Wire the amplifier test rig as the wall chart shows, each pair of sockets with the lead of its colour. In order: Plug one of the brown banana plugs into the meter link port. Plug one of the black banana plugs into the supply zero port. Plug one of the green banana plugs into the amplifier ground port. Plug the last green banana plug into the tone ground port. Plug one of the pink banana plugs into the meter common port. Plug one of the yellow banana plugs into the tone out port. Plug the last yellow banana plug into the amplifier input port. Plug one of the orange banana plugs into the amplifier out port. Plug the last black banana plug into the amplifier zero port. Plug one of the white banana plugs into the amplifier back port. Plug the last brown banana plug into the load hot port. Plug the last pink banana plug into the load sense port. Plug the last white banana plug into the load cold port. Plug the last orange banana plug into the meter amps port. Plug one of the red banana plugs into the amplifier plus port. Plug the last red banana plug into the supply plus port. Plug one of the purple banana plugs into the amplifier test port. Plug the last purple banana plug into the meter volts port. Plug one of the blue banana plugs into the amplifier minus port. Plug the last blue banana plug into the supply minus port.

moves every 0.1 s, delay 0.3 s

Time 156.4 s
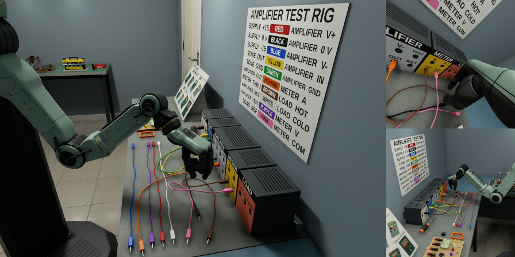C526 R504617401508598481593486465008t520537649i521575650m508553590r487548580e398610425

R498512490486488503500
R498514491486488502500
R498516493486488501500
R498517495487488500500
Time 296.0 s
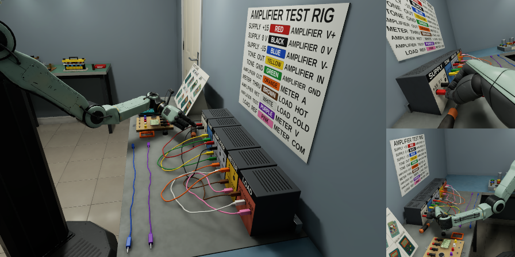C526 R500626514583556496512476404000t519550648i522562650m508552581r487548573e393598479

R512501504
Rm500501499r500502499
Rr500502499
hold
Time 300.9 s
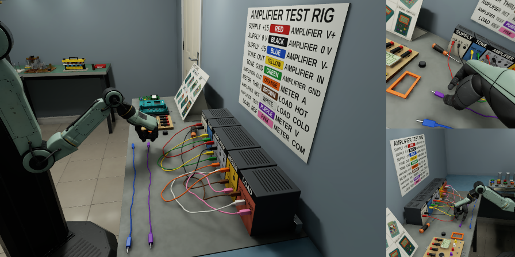C526 R448634491495598520600503509007t519538649i521575650m508552590r487548580e358621433

R500508500
R500502500
Rt500501500i500499500
Rt500504500i500496500
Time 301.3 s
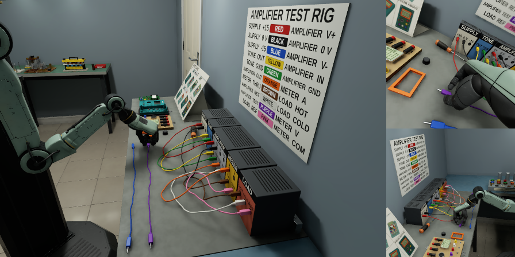C526 R448641494495598520600503509007t519538649i521575650m508552590r487548580e356621432

Rt500504500
Rt500504500i501495500
Rt500504500i501494500
Rt500504500i501494500
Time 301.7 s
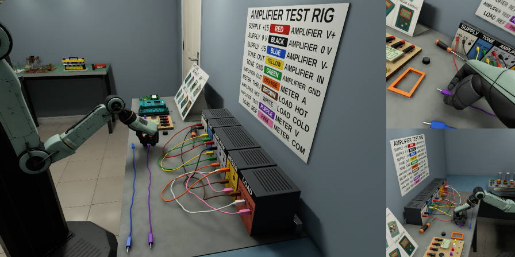C526 R448641494496598520600502509005t519539649i521574650m508552590r487548580e356621431

Rt500502500i501493499
Rt500503499i501493498
Rt501511496i502487495m500500497r500500497
Rt502518494i503481493m500499496r500500496
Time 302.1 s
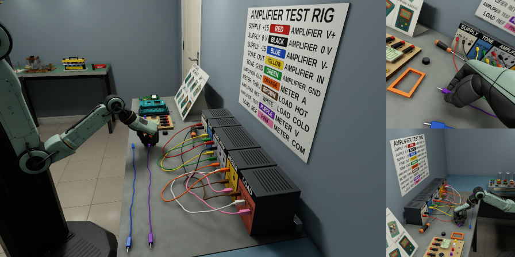C526 R448641494496598520600502509000t520543649i521572651m508552590r487548580e356621431

Rt502519493i503480492
Rm500500496r500500496
Rm500500496
Rm500500496r500500497
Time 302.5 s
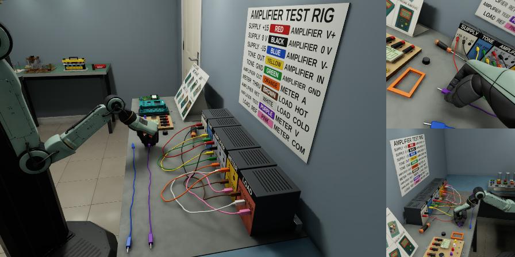C526 R448641494496598520600502509000t519544648i521570650m508552587r487548577e356621431

Rm500500496r500501497
R499500499500501501500
R501488496500506500500m500500496r500501497
R506475491501511500500
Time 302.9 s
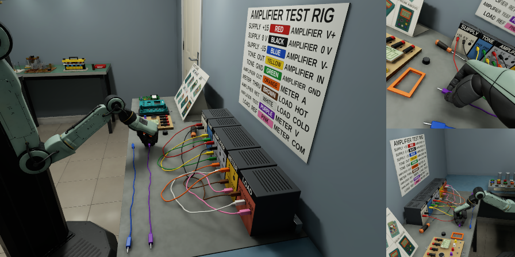C526 R448641494496598520600502509000t519545648i521570650m508552583r487548573e356621431

R512469483501515499500t502516495i503482494m500501497r500501497
R517469475500517499500t503518494i504481493
R521473470500518499500r500501498
R524477468500518499500m500501499r500502499
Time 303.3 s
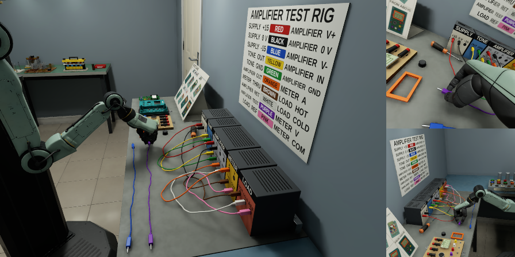C526 R449636492498598522600502500000t519544648i521569650m508552578r487549570e357621433

R526480466499518499500
R527482465499519499500
R528485466500519499500
R528487466500518498500
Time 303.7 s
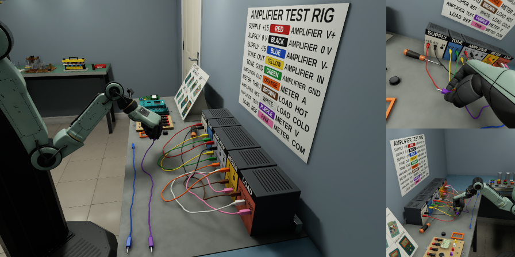C526 R457625482504597522597501477000t519545648i524569651m508553577r487551568e365620436

R528489466499518499500
R529490467500518499500
R530492468500519499500
R530494468500519499500t504518493
